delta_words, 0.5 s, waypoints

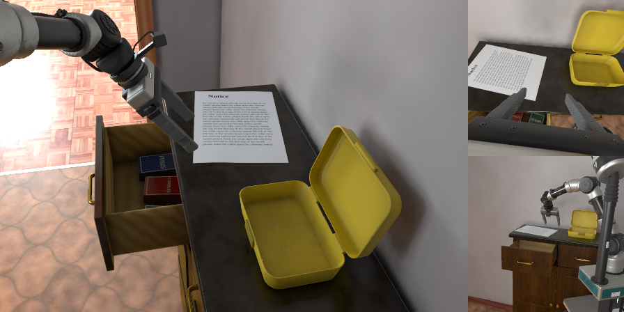R -74 557 754, 59 80 9, 14 0 -99, 102. Camera 883, 3 64 77, 100 -4 0

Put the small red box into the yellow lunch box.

R left 115 down 51 away 105 tipnear 1 cw 3 tipleft 8
